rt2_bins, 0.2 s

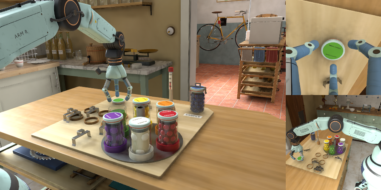R 672 132 41, 0 0 -100, 94 -34 0, 70, tips 0 -43 147, 37 21 147, -38 22 147. Base. Camera -143 -511 366, 81 51 -30, 52 -85 -4

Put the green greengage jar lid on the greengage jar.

0 128 128 122 128 127 128 143 128 130 128 127 127 128 129 127 128 128 128 128
